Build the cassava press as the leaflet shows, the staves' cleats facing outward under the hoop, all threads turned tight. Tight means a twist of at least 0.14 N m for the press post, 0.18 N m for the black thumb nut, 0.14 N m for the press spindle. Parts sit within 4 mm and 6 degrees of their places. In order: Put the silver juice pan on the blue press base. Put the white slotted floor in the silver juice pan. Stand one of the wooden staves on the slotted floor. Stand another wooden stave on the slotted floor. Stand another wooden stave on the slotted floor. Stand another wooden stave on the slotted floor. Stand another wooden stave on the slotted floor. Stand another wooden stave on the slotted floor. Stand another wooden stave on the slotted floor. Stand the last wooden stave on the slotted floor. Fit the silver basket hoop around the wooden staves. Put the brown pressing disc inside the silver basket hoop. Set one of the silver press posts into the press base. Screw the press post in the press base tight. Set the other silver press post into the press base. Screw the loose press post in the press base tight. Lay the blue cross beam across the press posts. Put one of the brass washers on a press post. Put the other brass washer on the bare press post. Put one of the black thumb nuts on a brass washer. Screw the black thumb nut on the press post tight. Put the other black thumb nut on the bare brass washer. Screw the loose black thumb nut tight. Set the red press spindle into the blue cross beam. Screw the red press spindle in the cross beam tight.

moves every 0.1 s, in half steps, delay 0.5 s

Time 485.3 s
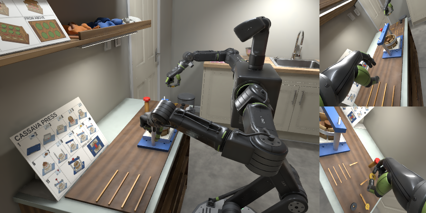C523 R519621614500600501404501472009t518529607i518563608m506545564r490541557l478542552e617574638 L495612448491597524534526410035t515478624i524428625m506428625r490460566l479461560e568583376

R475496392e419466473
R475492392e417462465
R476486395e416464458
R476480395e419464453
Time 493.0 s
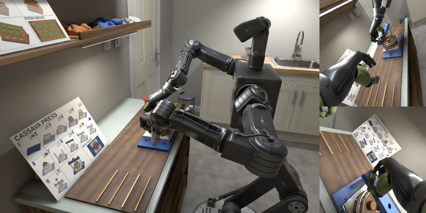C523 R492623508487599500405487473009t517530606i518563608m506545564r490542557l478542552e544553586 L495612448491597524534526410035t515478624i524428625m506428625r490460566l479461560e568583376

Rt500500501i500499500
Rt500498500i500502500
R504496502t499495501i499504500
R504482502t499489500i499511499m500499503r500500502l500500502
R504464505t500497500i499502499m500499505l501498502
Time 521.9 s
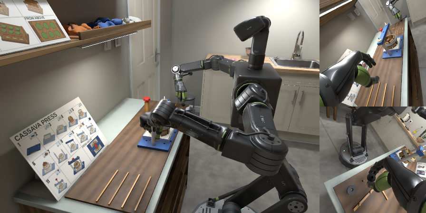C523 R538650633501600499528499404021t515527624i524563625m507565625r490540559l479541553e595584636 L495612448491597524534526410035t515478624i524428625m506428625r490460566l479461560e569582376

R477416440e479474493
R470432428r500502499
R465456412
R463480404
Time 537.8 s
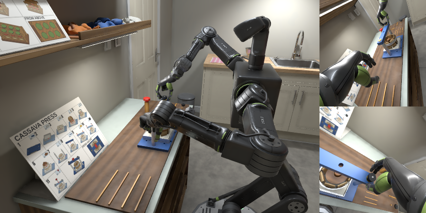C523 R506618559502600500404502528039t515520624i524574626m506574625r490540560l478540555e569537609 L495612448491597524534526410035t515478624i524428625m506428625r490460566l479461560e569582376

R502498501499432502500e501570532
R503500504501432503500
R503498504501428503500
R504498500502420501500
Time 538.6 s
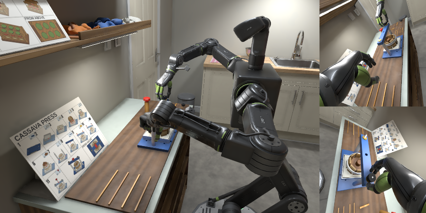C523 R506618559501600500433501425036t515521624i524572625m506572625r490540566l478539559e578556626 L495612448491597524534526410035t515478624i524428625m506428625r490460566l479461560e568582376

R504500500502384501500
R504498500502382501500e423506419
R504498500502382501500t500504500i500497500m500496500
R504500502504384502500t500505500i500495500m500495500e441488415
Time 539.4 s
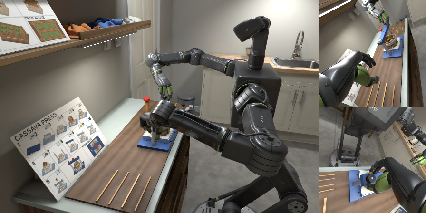C523 R507617558500600499579499439035t515522624i524571625m506572625r490541566l478539559e550569605 L495612448491597524534526410035t515478624i524428625m506428625r490460566l479461560e569582376

Ri500495500m500495500
Ri500494500m501495500
Ri500500499m501495500
Rt500507499i499497499m500498499
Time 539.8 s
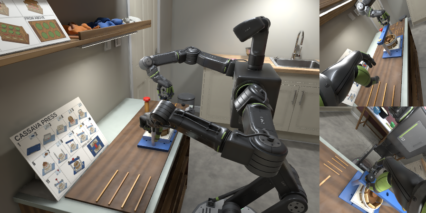C523 R507618558501600499599499489028t516522625i524566625m506566625r490541566l478539559e545564595 L495612448491597524534526410035t515478624i524428625m506428625r490460566l479461560e569583376

R502500501499522502500t501513497i499495498m499496497r500500497l501500498
R502500501499550502500t501515497i499493498m499495497
R502498501500578500500t501511498i499494499m500495498r500500497l501500497e525500543
R502498501500600500500i499494498m500495498r500500497
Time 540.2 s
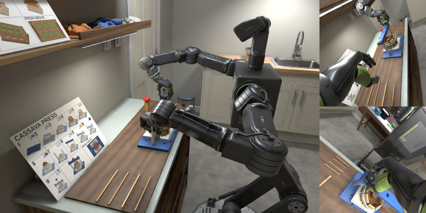C523 R507618558501600500599499489025t515521625i524561626m506561626r490541566l478539559e545563594 L495612448491597524534526410035t515478624i524428625m506428625r490460566l479461560e569583376

R502498501500614500500t502512497m500494497l501500498e556492575
R503498504497616501500t502514497i499493498m499493497r500500497l500500498
R503498504497616501500t503515497r500500497l500500498e575480573
R503498504497616501500l500500498
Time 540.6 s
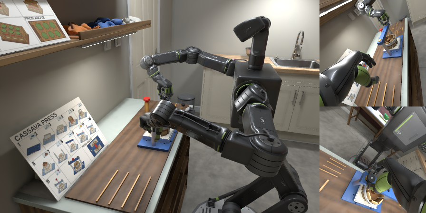C523 R507618558500600500594500465022t515524624i524561625m506561625r490540563l479539557e546564597 L495612448491597524534526410035t515478624i524428625m506428625r490460566l479461560e569582376

R503498504499612502500t504514497i498493498r500501497l500501498
R504498505499608502500m500492497l500501498e570454535
R504498505497596501500
R504498505497582501500e538430493
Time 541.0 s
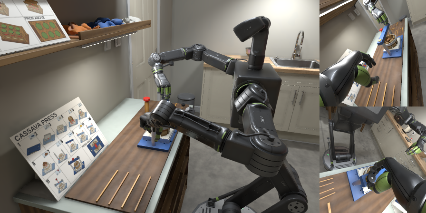C523 R507618558501600501538501407022t514524624i524561625m506561625r490540560l479539555e557562612 L495612448491597524534526410035t515478624i524428625m506428625r490460566l479461560e569582376

R505498503499574502500t504513497i499492497r499501499l500501499
R506498501500566500500
R506496501500556500500
R506496501500550500500r500501499e501420433
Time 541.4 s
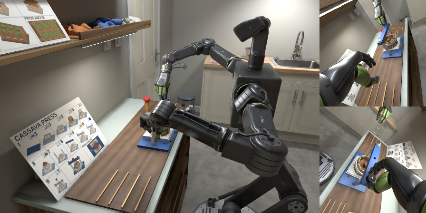C523 R506618558501600501459501409022t514525624i524561626m506562626r490541557l479540552e573555622 L495612448491597524534526410035t515478624i524428625m506428625r490460566l479461560e569583376

R508498502501548498500e498448447
R508498502501546498500e496478473
R508498502503552499500e488504496
R508500502503568499500e476526508
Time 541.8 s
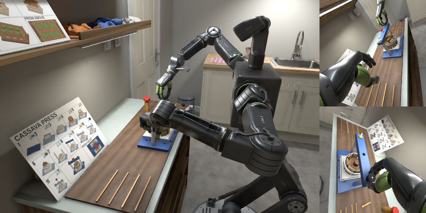C523 R506618558501600499419501442022t514525624i524561625m506562626r490542556l478541551e579539618 L495612448491597524534526410035t515478624i524428625m506428625r490460566l479461560e569582376

R506500501500582500500e460540508
R506500501500594500500e441546496
R506500501501604498500t503511498m500491496e430526461
R506498501503580499500t501505499i499496499m500496498
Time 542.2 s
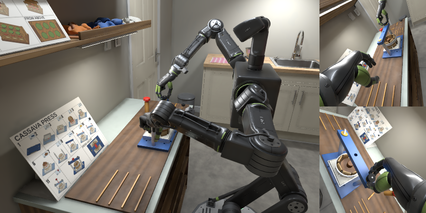C523 R506618559502600499403501474022t514525624i524562626m506562626r490543556l478541551e579527608 L494612448491597524534526410035t515478624i524428625m506428625r490460566l479461560e569583376

R505498498503534499500t499500500i500501500m500501500
Rt499498500i500503500m500503500
R506498501501494498500t500495500i500504500m500504500
R504500502501476498500t500493500i500509500m500509500r500498502l500499502
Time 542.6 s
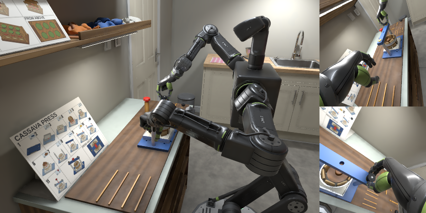C523 R506618559501600498407501537022t516525624i524562626m506562626r490543556l478541551e571535609 L495612448491597524534526410035t515478624i524428625m506428625r490460566l479461560e569582376

R502500501502454501500t500497500i499509499m500509499r500498506l501498505
R502498501501430503500t500501500i499505499m500505499r500500505l500499504
R504496502500408500500i500501500r500500503e551530565
R504496502500406500500i500499500m500498500r500500502l500500502
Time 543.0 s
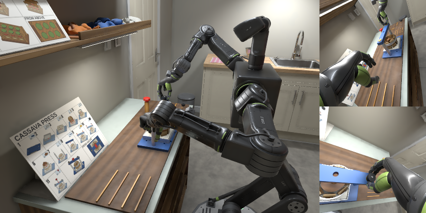C523 R506618559501600499419501558028t515523624i524566626m506566626r490543556l478541551e565535603 L495612448491597524534526410035t515478624i524428625m506428625r490460566l479461560e569582376

R502496501499416502500i500499500r500500502
R502498501499426502500i500499500r500500502e526524532
R500498500499430502500r500500502l500500502
R500496500499432502500r500500502e507560533
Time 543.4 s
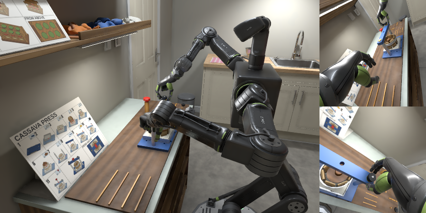C523 R506618559502600500403502523038t515521624i523573625m506574625r490541561l478540555e570538610 L495612448491597524534526410035t515478624i524428625m506428625r490460566l479461560e569582376

R502498501499432502500r500500502
R504500505499432502500l501500501
R504498502501426503500r500499501
R504500500502418501500r500499501
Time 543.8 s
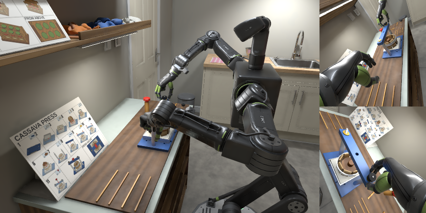C523 R507618559502600501407502463035t515522624i524572625m506572625r490541563l478540557e578544621 L495612448491597524534526410035t515478624i524428625m506428625r490460566l479461560e569582376

R503500499500412500500l500499501
R503498499500400500500e440536468
R504498500502390501500
R503498499502384501500e420514433
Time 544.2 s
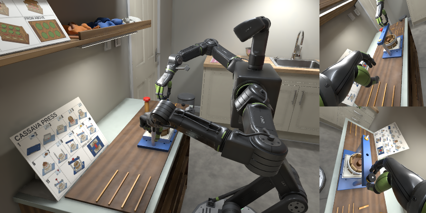C523 R506618559501600500443501418035t515522624i524572625m506572625r490541565l479540559e577559626 L495612448491597524534526410035t515478624i524428625m506428625r490460566l479461560e568583376

R503502499500384500500
R504498500502382501500e427502416
R506498501502384501500t500505500i500495500m500496500
R504498502504384502500e448482418
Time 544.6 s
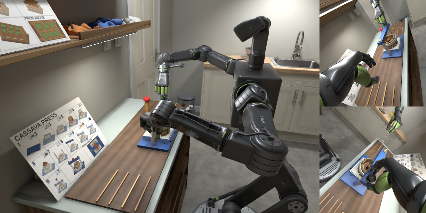C523 R507618558501600500502500400035t515522624i524572625m506572625r490540566l478539560e568566623 L495612448491597524534526410035t515478624i524428625m506428625r490460566l479461560e569582376

R504500502504394502500t500499500i500495500m500496500e462458426
R502498501504438502500t499499500i500495500m500496500
R503498504i500495500m500496500
Ri500495500m500496500
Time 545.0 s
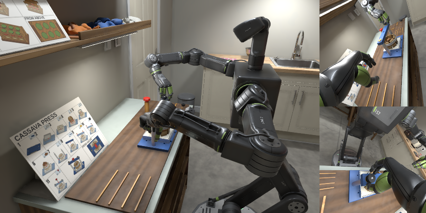C523 R507618558500600499577499436035t515522624i524572625m506572625r490540566l478539560e552569608 L495612448491597524534526410035t515478624i524428625m506428625r490460566l479461560e569583376

Ri500495500m500496500
Ri500499500m500496500
Rm500496501
Rm500496500
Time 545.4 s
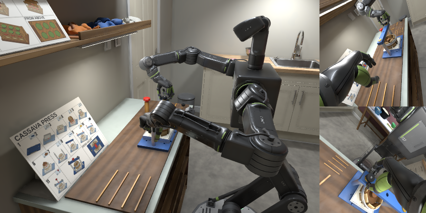C523 R507618558500600499599499490029t515522625i524565625m506566625r490540566l478539560e545564595 L495612447491597524534526410035t515478624i524428625m506428625r490460566l479461560e569582376

Rm500495500
Rt500507499i499496499m500498499
Rt501512498i499494499m500496498r500501498l501501498
Rt501516496i499492497m500494496r500500497
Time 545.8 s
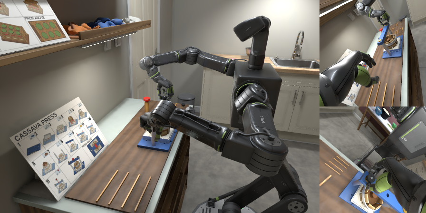C523 R507618558500600500599500490026t515521625i524563626m506561625r490540566l478539560e545564594 L495612448491597524534526410035t515478624i524428625m506428625r490460566l479461560e569582376

Rt501510498i499494498m500495497l501501497
Ri499493498r500500497
R504498502500502500500r500500497l500500498
R504496502500524500500r500500497l500500498e505496507
R504496502498552499500
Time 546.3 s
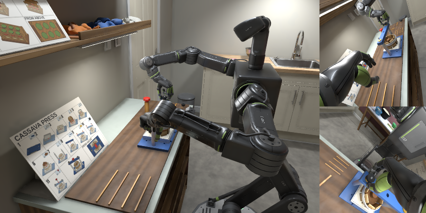C523 R507618558500600500599500489022t515524624i524562626m506560626r490540566l479539559e545564594 L495612448491597524534526410035t515478624i524428625m506428625r490460566l479461560e569582376

R503498504498582499500i499494498m500496498r500500497l500501498e526500545
R503498504498604499500t502511498m500495498l500501498
R503496504500614500500t503513497i499493498m500494498r500501497l500501498e557496577
R503496504498616499500t504514497l500501498e571490580
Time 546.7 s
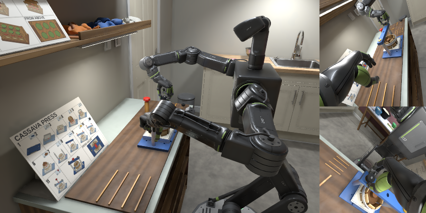C523 R507618558500600500599500489021t515525624i524562626m506559625r490540562l479540556e545564595 L495612448491597524534526410035t515478624i524428625m506428625r490460566l479461560e569582376

R503496504498618499500t505514497m500493497l500501498e578482575
R504496505497616501500t506514497i498492497r500501499e581474565
R506496505497614501500
R506496505497608501500e569452532
